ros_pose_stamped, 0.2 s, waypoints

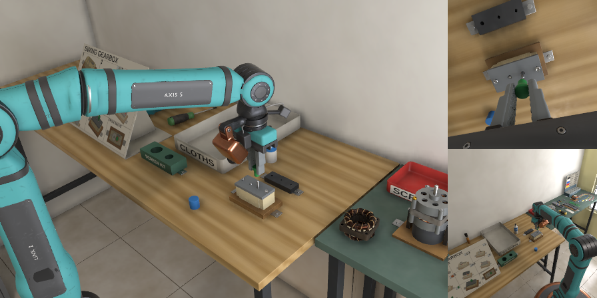R 549 -185 120, 0 0 -100, -10 -99 0, 18. Camera -139 -850 762, 57 64 -52, 71 -70 -9
pose: {position: {x: 0.5487, y: -0.1846, z: 0.1201}, orientation: {x: -0.999, y: 0.051, z: 0.000, w: 0.002}}
gripper: {position: 0.0184}

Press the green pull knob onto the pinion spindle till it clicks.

pose: {position: {x: 0.5486, y: -0.1849, z: 0.1110}, orientation: {x: -0.999, y: 0.051, z: 0.000, w: 0.002}}
gripper: {position: 0.0003}
